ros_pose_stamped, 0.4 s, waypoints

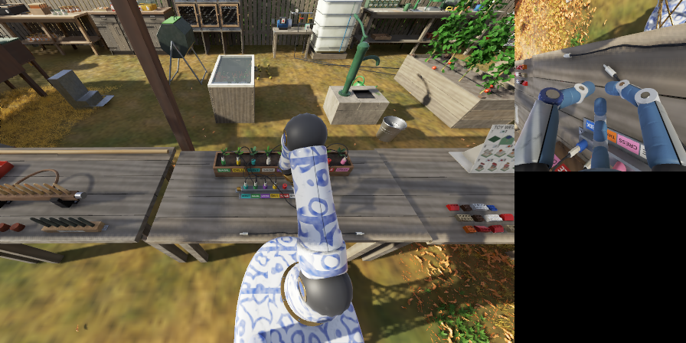R 380 -116 106, -41 -57 -72, 42 58 -70, 17, tips 0 -17 147, 14 8 146, -14 8 146. Base. Head 0 51. Camera 16 151 825, 63 0 -78, 0 -100 0
pose: {position: {x: 0.3799, y: -0.1163, z: 0.1057}, orientation: {x: -0.283, y: -0.882, z: 0.359, w: 0.117}}
gripper: {position: 0.0169}
thumb: {thumb_x: 0.0000, thumb_y: -0.0168, thumb_z: 0.1465}
index: {index_x: 0.0141, index_y: 0.0080, index_z: 0.1465}
middle: {middle_x: -0.0141, middle_y: 0.0084, middle_z: 0.1464}
base: {forward: 0.0000, left: 0.0000, turn_left: 0.000}
head: {pan: -0.005, tilt: 0.893}

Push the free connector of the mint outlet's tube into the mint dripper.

pose: {position: {x: 0.3431, y: -0.1599, z: 0.0187}, orientation: {x: -0.294, y: -0.877, z: 0.359, w: 0.122}}
gripper: {position: 0.0168}
thumb: {thumb_x: 0.0000, thumb_y: -0.0168, thumb_z: 0.1460}
index: {index_x: 0.0141, index_y: 0.0079, index_z: 0.1465}
middle: {middle_x: -0.0139, middle_y: 0.0085, middle_z: 0.1464}
base: {forward: 0.0001, left: 0.0001, turn_left: 0.000}
head: {pan: -0.004, tilt: 0.893}
